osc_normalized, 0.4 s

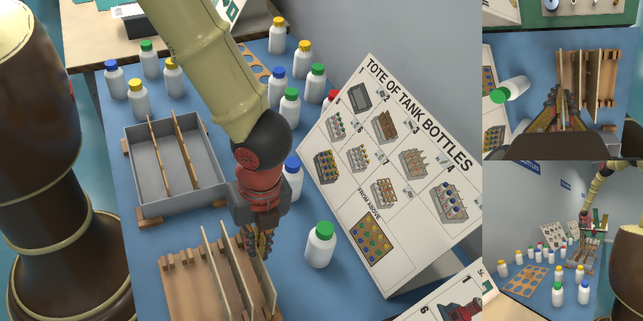R 472 -511 119, 0 0 -100, -100 1 0, 3. Base. Camera 322 -855 777, 22 63 -75, 94 -34 0

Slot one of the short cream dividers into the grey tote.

[-0.046, 0.209, 0.415, 0.001, 0.015, 0.356, 1.00, 0.000, 0.000, 0.000]
